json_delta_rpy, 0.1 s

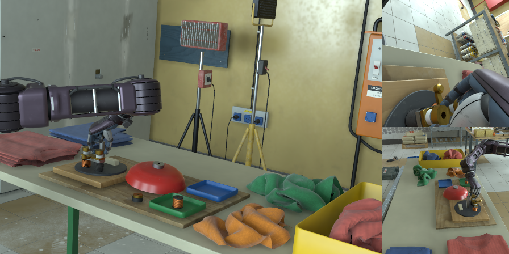R 498 -53 102, 22 13 -97, -55 84 -1, 14, tips 13 21 105, 13 58 106, 6 37 53, -8 34 48, -18 34 44. Base. Camera -644 -1062 505, 84 51 -20, 53 -84 7

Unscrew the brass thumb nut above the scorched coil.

{"arm": {"position": {"x": -0.2, "y": -0.1, "z": 0.5}, "rotation": {"roll": -0.1, "pitch": -0.2, "yaw": -8.6}, "grip": 0.24, "index": {"index_x": 0.1, "index_y": 1.0, "index_z": -0.5}, "middle": {"middle_x": 0.0, "middle_y": 0.0, "middle_z": 2.5}, "ring": {"ring_x": 0.0, "ring_y": 0.0, "ring_z": 1.6}, "little": {"little_x": 0.4, "little_y": -0.9, "little_z": 1.0}}}
